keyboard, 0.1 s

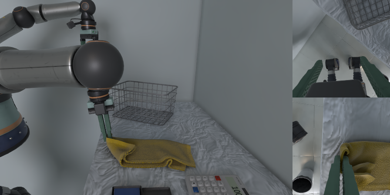R -124 318 632, 16 99 1, 98 -16 10, 5. L -256 89 935, 0 100 0, 76 0 -64, 80. Camera 361, 1 26 96, 100 -3 0

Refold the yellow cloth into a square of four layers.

R> x5
